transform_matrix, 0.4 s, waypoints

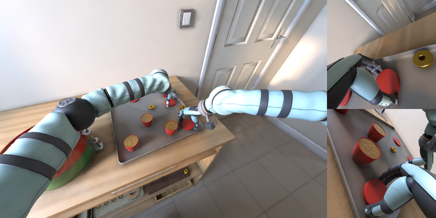R 546 -74 15, 1 0 -100, 57 82 1, 57, tips 12 2 104, 18 72 105, 4 72 105. L 697 6 16, 0 0 -100, -94 35 0, 56, tips 13 -5 104, 18 -74 105, 4 -73 105. Base. Head 4 29. Camera 215 6 415, 72 6 -69, 7 -100 -2
right matrix: -0.820 0.573 0.007 0.546 0.573 0.820 0.003 -0.074 -0.004 0.006 -1.000 0.015; gripper: 0.057; thumb: 0.012 0.002 0.104; index: 0.018 0.072 0.105; middle: 0.004 0.072 0.105
left matrix: -0.346 -0.938 0.004 0.697 -0.938 0.346 0.000 0.006 -0.001 -0.004 -1.000 0.016; gripper: 0.056; thumb: 0.013 -0.005 0.104; index: 0.018 -0.074 0.105; middle: 0.004 -0.073 0.105
base: 0.000 0.000 0.000
head: 0.068 0.504

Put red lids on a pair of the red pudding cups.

right matrix: -0.784 0.620 -0.001 0.547 0.620 0.784 -0.003 -0.073 -0.001 -0.002 -1.000 0.028; gripper: 0.039; thumb: 0.014 0.022 0.103; index: 0.017 0.059 0.104; middle: 0.004 0.067 0.104
left matrix: -0.346 -0.938 0.001 0.692 -0.938 0.346 0.001 0.010 -0.002 -0.001 -1.000 0.028; gripper: 0.039; thumb: 0.014 -0.021 0.104; index: 0.018 -0.064 0.105; middle: 0.004 -0.068 0.105
head: 0.068 0.506
